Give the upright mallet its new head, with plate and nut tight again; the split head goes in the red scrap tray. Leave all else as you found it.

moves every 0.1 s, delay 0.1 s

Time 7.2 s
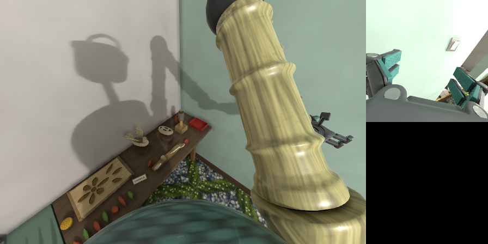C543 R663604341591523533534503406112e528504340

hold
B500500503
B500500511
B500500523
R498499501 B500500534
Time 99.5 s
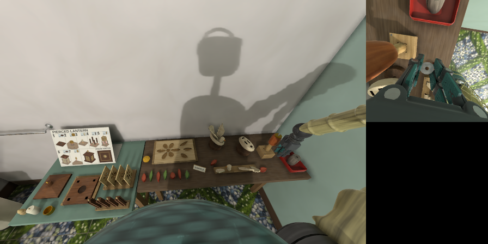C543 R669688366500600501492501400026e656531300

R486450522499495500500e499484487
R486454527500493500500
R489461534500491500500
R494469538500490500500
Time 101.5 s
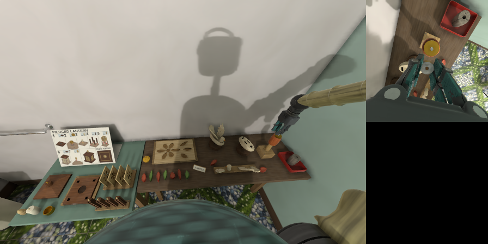C543 R663660389500600501516501401026e652521298

R517504501
R522508502
R521513502
R514515502
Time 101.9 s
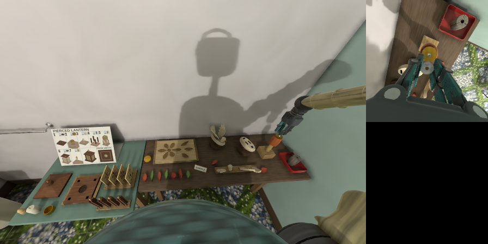C543 R673661390500600501516501401026e659526298

R504509501
R497502500
R494501499
R493500499500500499500
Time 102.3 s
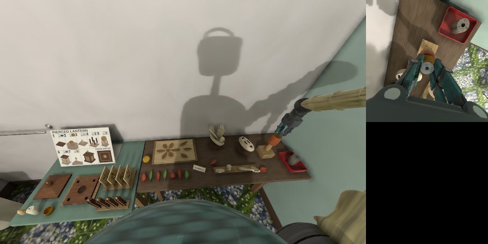C543 R672667390499600501516501401026e654529299

R493499499
hold
hold
hold
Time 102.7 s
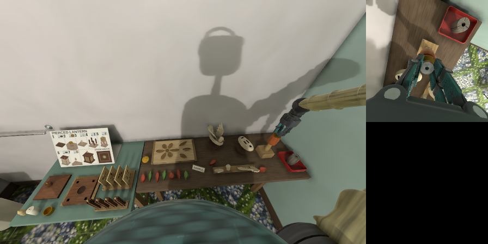C543 R668668390500600501515501401026e650527299

hold
hold
R500501500
R502502500
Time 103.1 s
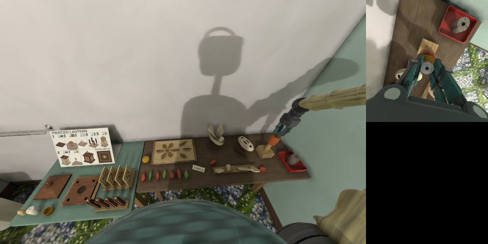C543 R668667390500600501516501401026e650527300

hold
hold
hold
hold
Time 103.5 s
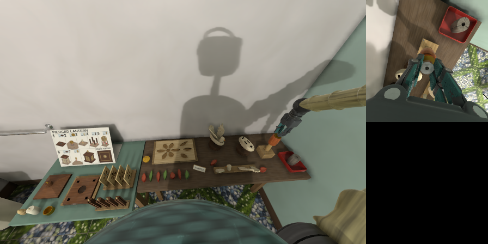C543 R671667390500600501516501401026e654528300

hold
R502505500
R502507500500504500500
R502506500500522500500e495500508
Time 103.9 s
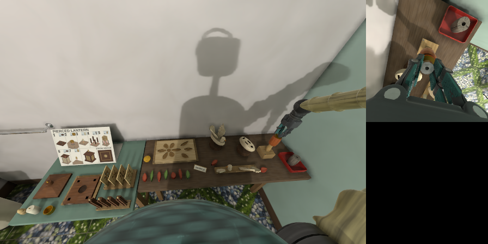C543 R675668390500600500515500401026e659530300

R501503500500541501500
R500502499500550501500
R499502499500551500500
R498502499499552500500
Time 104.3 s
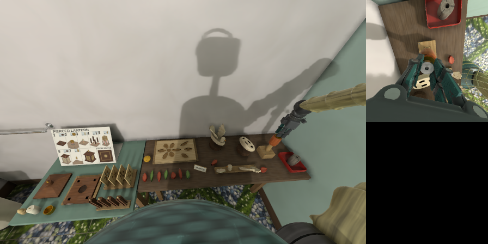C543 R675668391500600501456501410026e653527306

R498503499499553500500
R499503499499552500500
R500503499499552501500
R499503499499553501500
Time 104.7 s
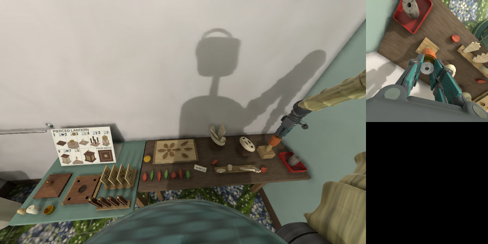C543 R676668391501600501406501467026e643522316

R498503498499552501500
R498503498499552501500
R499503499499552501500
R499503499499553501500
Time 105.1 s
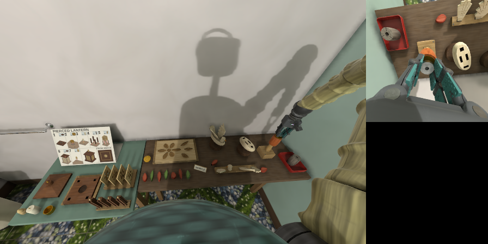C543 R676668391501600500410500543026e632519325

R499504499499552501500
R499504498499552501500
R499504498499553500500
R499504499499552500500
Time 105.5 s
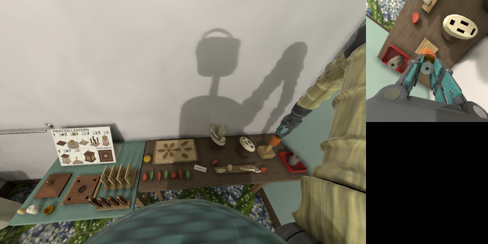C543 R676668391500600500467500594026e620520334

R499504499499553501500
R499504498499553501500
R499504498499552501500
R499504498499552501500
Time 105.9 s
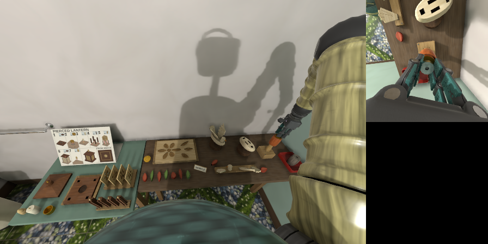C543 R675668391500600501543500590026e608522342

R499505498499553500500
R499505498499552501500
R499505499499548501500
R499505499499531501500
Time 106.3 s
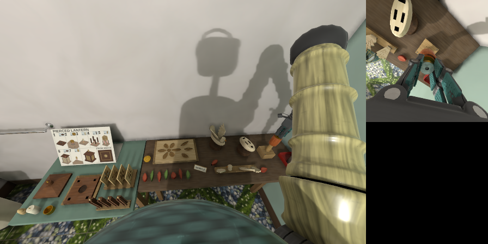C543 R676668391500600501594500535026e598528350

hold
hold
R499504498499501500500
hold
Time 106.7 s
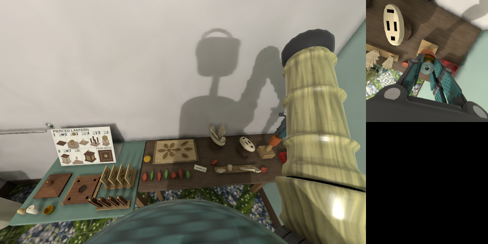C543 R676668391500600501599500517026e594530353

hold
R500500500500500500500
R500500500
hold
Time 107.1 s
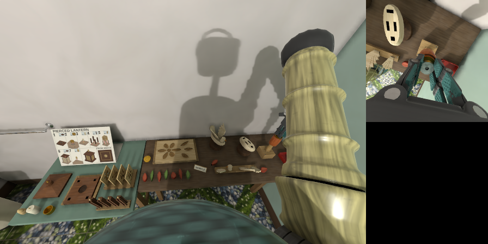C543 R675668391500600501599500517026e593530352

hold
hold
R499499500
hold
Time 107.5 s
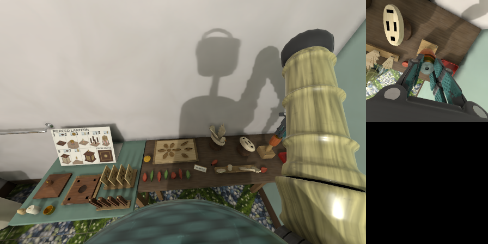C543 R675668391500600501599500517026e593530352

hold
hold
R499502498499477500514
R499504498499454500500
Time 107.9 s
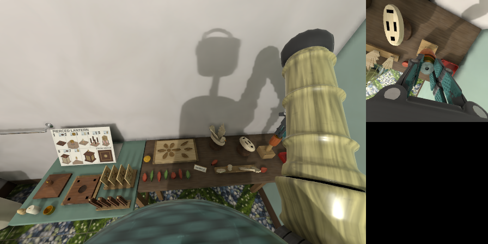C543 R675668391500600500598500521027e593530352

R500503498500446500500
R500500499501445500500
R499498500501445500500
R498498500500445500500
